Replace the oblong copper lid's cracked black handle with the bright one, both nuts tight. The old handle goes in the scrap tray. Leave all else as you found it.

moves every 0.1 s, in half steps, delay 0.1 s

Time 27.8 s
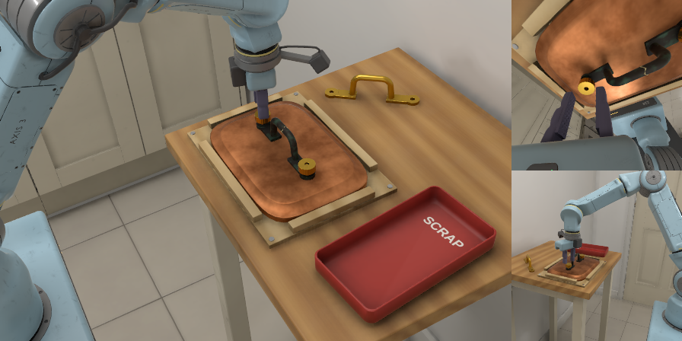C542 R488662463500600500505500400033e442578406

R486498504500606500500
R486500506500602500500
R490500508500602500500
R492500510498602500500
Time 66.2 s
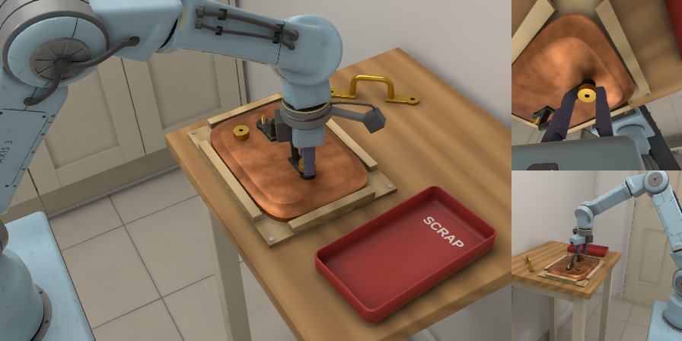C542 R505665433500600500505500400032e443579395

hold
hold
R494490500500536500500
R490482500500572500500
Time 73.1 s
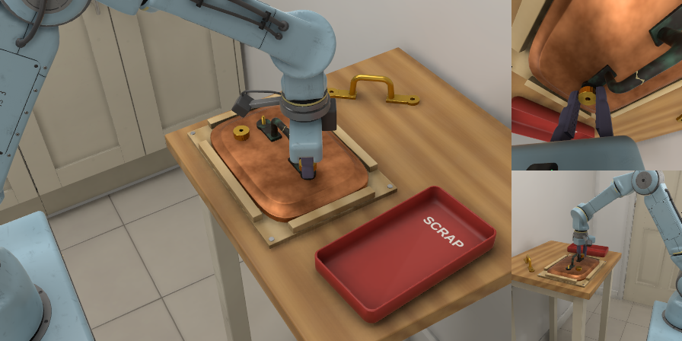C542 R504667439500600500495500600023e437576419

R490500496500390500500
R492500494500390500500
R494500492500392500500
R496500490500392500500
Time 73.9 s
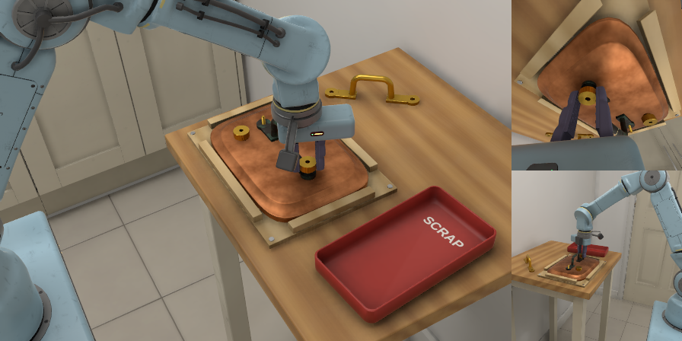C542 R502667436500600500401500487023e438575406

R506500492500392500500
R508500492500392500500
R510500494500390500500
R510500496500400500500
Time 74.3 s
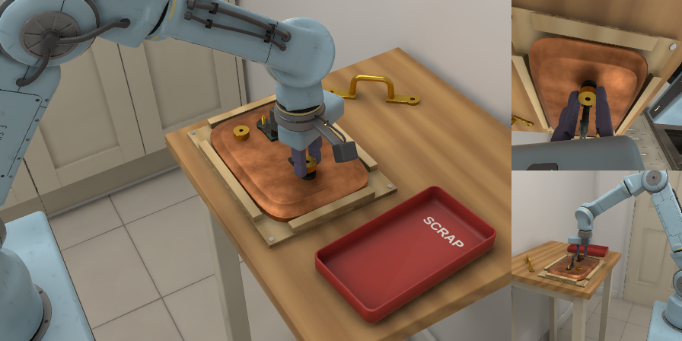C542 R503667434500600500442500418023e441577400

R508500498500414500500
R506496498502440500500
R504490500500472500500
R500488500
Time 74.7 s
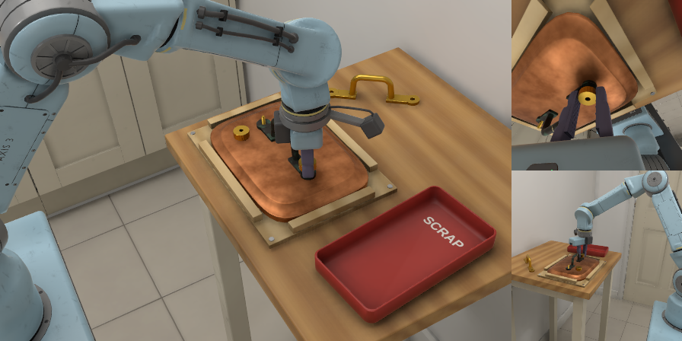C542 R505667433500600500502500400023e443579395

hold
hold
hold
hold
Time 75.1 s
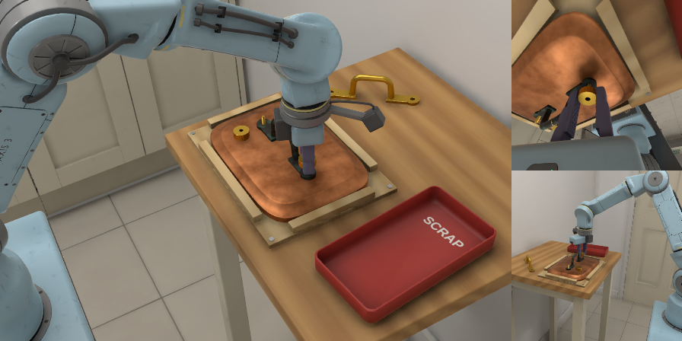C542 R505666433500600500505500400023e443578395

R500494500
R500486500
R500480500
R498480500500504500500
R488484498500524500500
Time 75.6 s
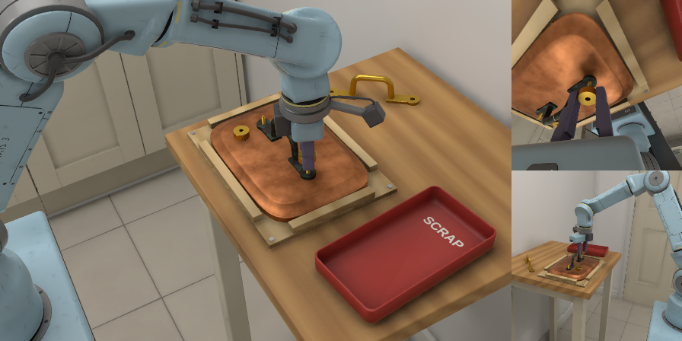C542 R505663433500600500505500400023e442578395

R476490498500548500500
R462496498500570500500
R454502496500586500500
R454512494500592500500
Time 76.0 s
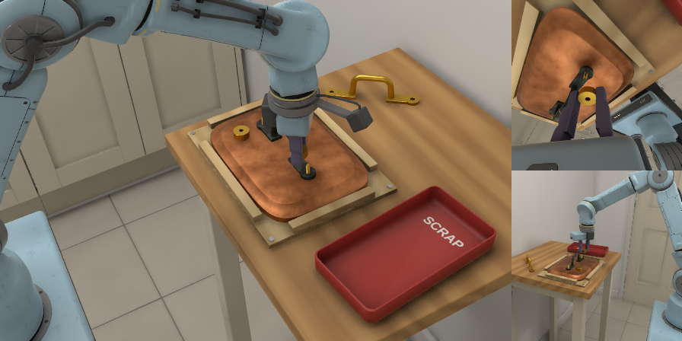C542 R500661433500600500472500404023e436574397

R460520496502590500500
R472524498500578500500
R484526500500560500500
R494530500500534500500
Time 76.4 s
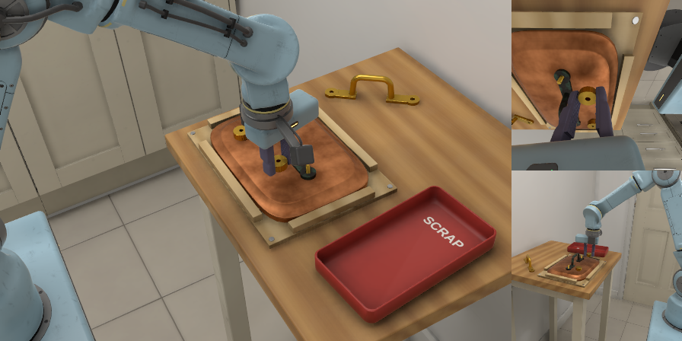C542 R491665432500600500419500441023e430570401

R498528500
R500516500
R500506500500500500510
R500500500500500500509
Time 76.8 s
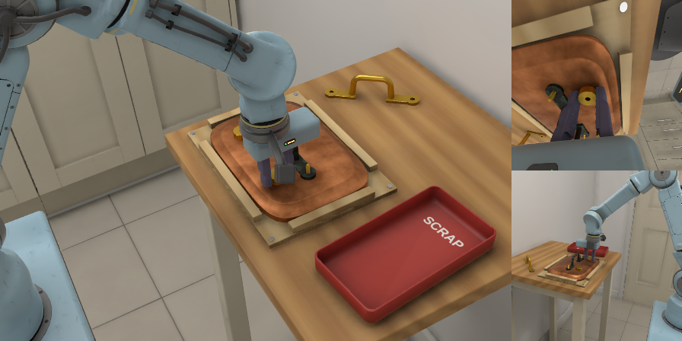C542 R490670432500600500411500454023e432571402

hold
hold
hold
hold
R498490498
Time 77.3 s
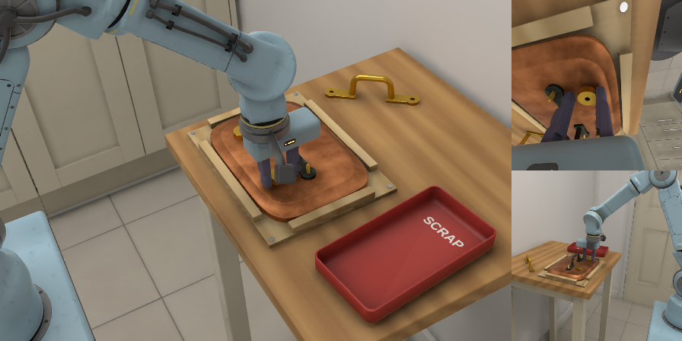C542 R490670432500600500411500454033e432571402

R496480496
R496474498
R500468500500500500491
R504456508
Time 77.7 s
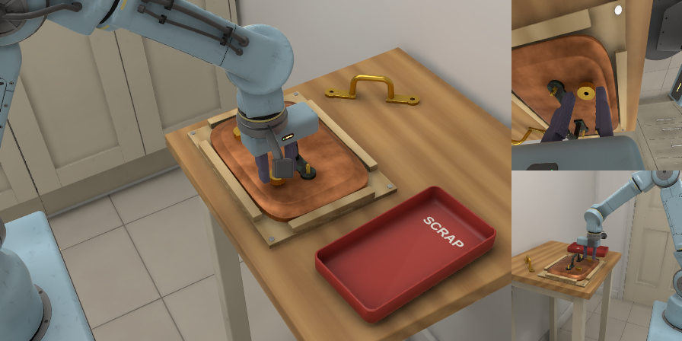C542 R490666431500600500411500454033e429570402

R508448520
R518456548500502500500
R528472570
R526500568
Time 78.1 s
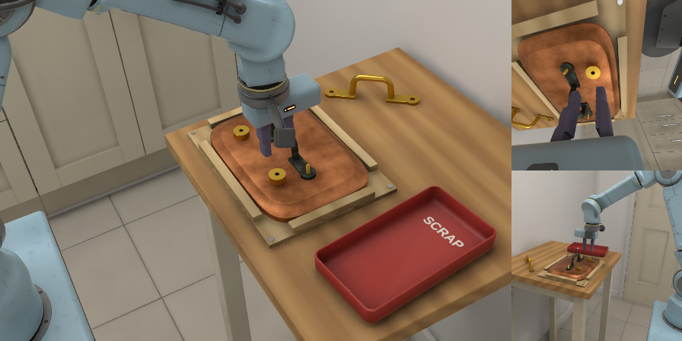C542 R492656437500600500411500455024e427569404

R518520550
R510532526
R504534508
R504524500
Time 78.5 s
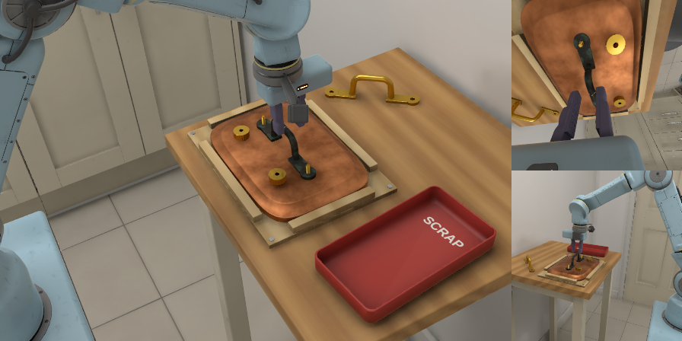C542 R496659448500600500411500455024e434573408

R506514502
R504506502
hold
R502500500500500500476
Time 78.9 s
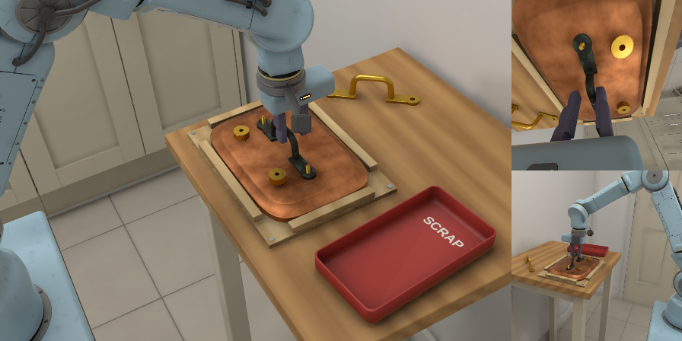C542 R497663448500600500411500455024e437575409

hold
R500500500
hold
hold
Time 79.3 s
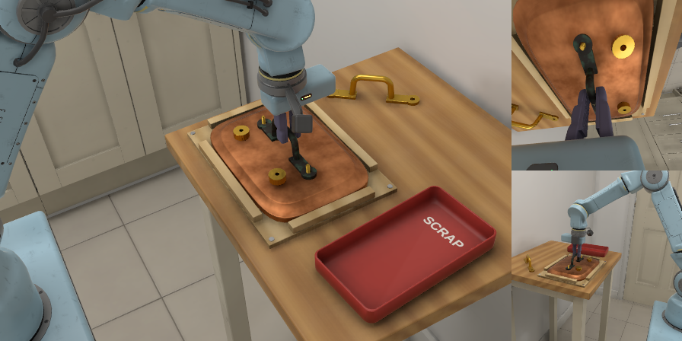C542 R497663448500600500411500455010e437575409

hold
hold
hold
R500488500
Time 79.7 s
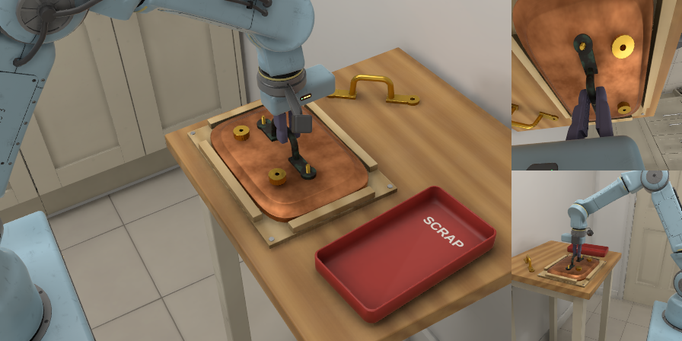C542 R497663448500600500411500455010e437575409

R500474500
R500464500
R502460498500502500500
R508456488500510500500
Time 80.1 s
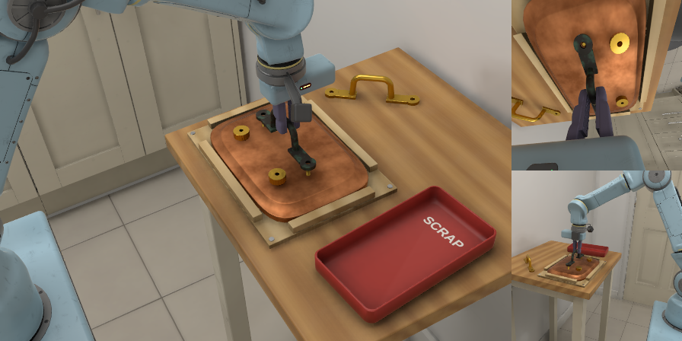C542 R497657448500600500411500455010e435574409

R516458474500520500500
R532474450500536500500
R548488430500552500500
R560498416500564500500
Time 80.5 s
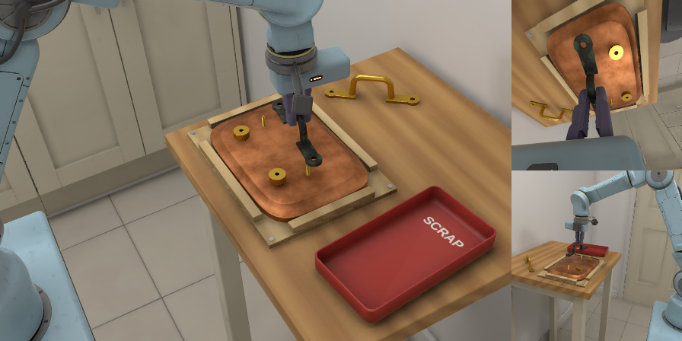C542 R502650440500600500403500474010e433572407

R562504408500572500500
R564506406500574500500
R563506404500576500500
R562506410500574500500
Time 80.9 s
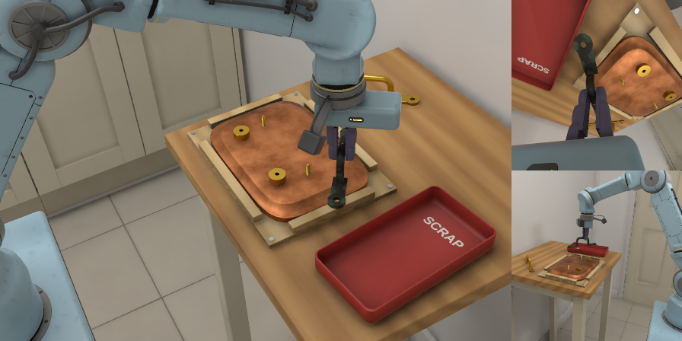C542 R516651420500600500404500529010e440576403

R558508414500574500500
R550518426498568500500
R538524444498558500500
R522528468500540498500
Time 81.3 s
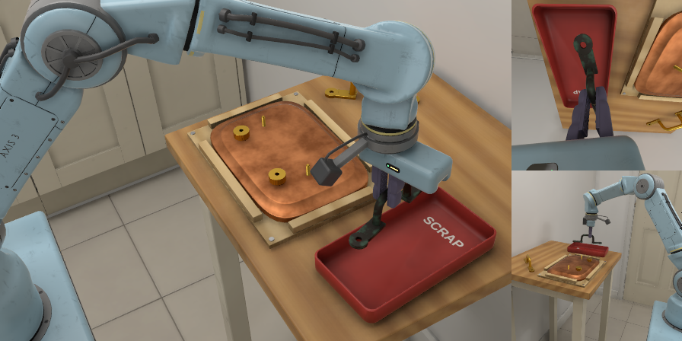C542 R528654402499600500433500574010e449583399

R510526484500526498500
R502514496500514500500
hold
hold
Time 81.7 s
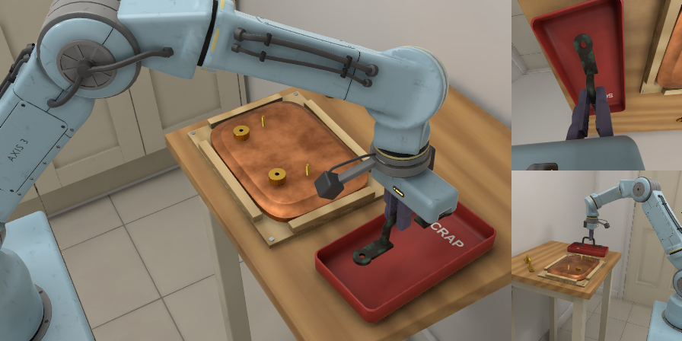C542 R530658399500600500447500585010e452586399

R500500500
hold
R500508500e502502492
R502516498
R502524496
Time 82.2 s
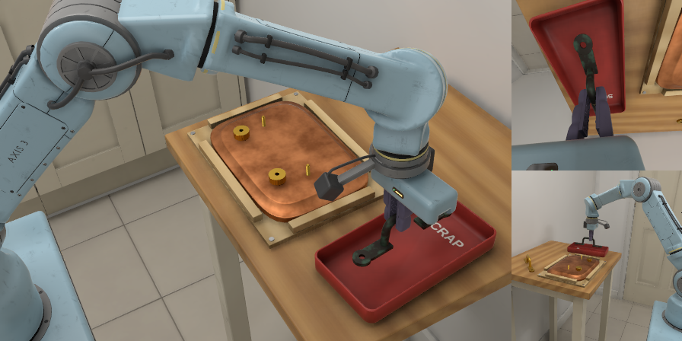C542 R530660399500600500446500584010e452586398

R502528498
R502530498
R500530496
R500522498
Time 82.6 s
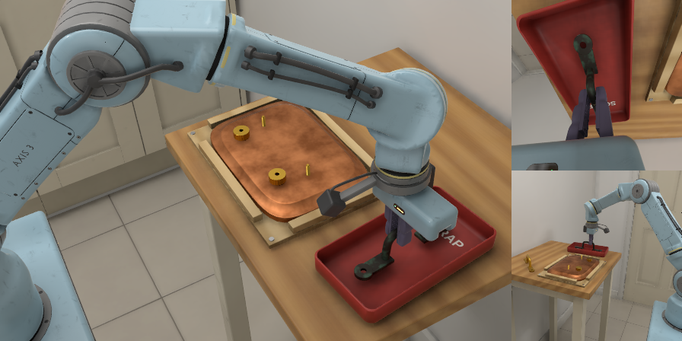C542 R531666399500600500446500584010e454588397

R502512498
R500504500
R500502500500502500514
hold
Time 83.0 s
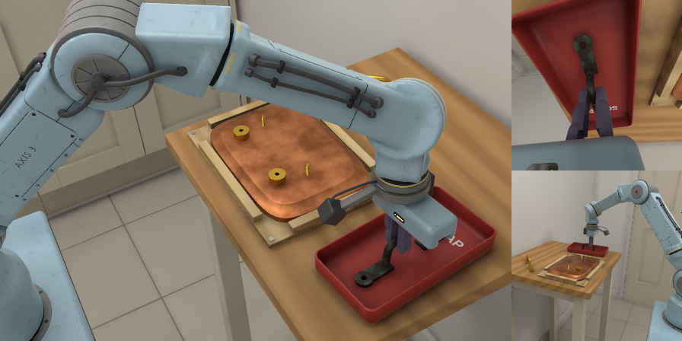C542 R531668398500600500447500584010e455588397

hold
hold
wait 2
R498492502
R496482504
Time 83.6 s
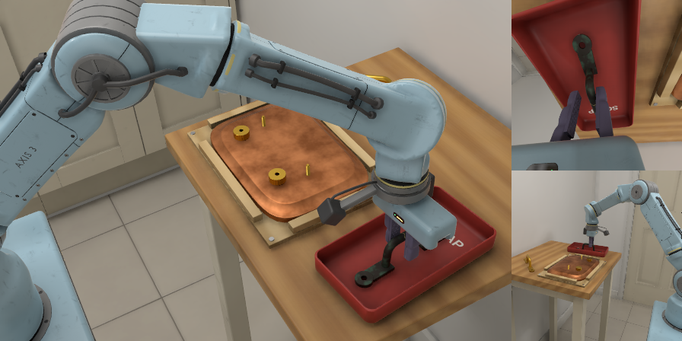C542 R531668398500600500447500585024e455589397

R498474504
R500470504500498500503
R502462510498488500500
R502458524498476500500
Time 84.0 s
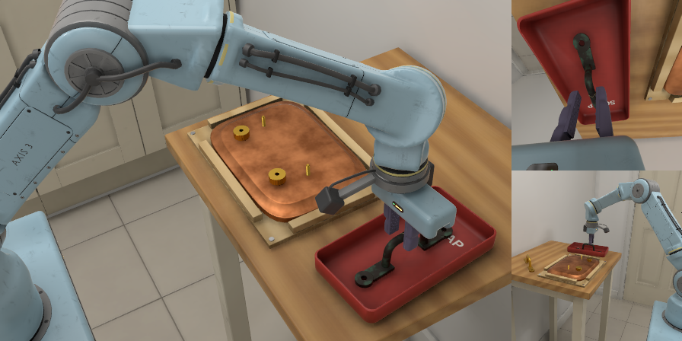C542 R530664399500600500447500585026e453587398

R506466554498460500500
R508478582496442500500
R511490604496428500500
R513498612496418500500
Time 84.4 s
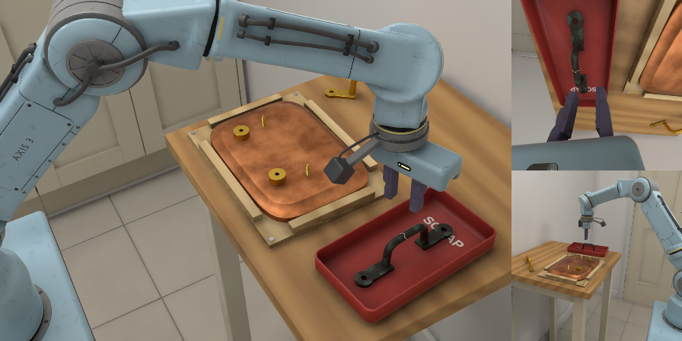C542 R531656410500600498424501565027e453586402

R513500612496416498500
R513500616496414496500
R513500612496416496500
R513502614496416496500
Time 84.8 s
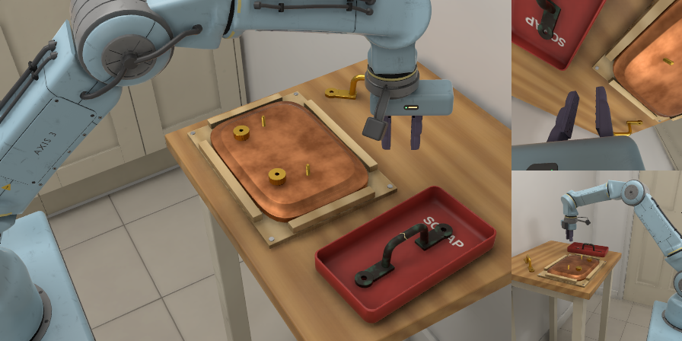C542 R534656435504600496400504507027e457591411

R513500614498416496500
R513500616500416494500
R513502612500416494500
R511502608500418496500
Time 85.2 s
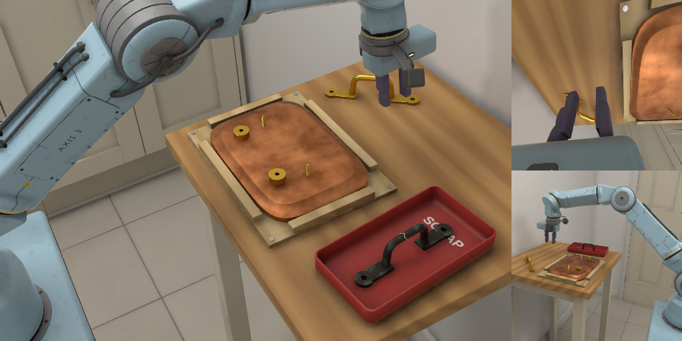C542 R537656460509600498416507446027e461598422

R508504594502424496500
R506510576502434496500
R506514548502452496500
R504518530500468498500
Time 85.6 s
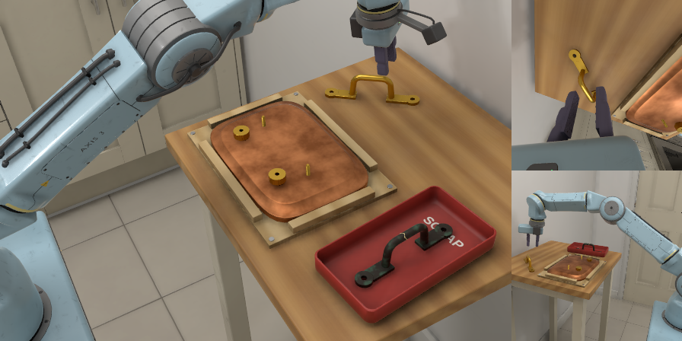C542 R539657481512599505459509409027e465609433

R502510512500484500500
R500504506
hold
hold
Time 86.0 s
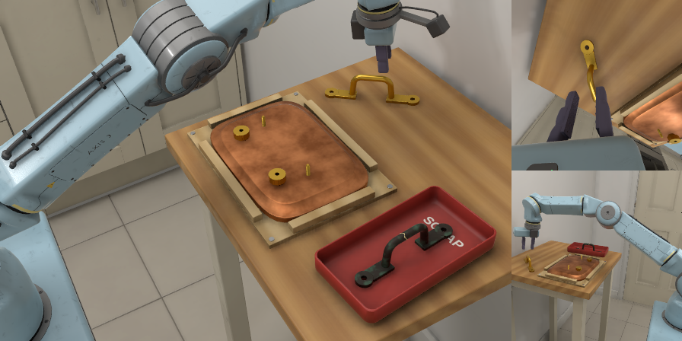C542 R539659485512599507474510404027e467612435

R498508502500502498500
R494514504
R492522508500502500500
R492528510500502500500
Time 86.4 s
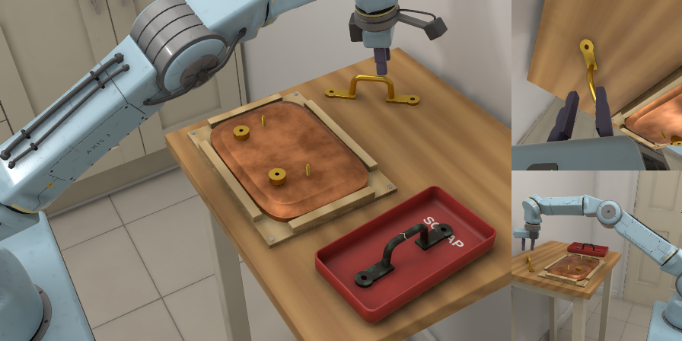C542 R538661485513599507473510404027e466611435

R496534508
R500534504
R504526504
R504512508
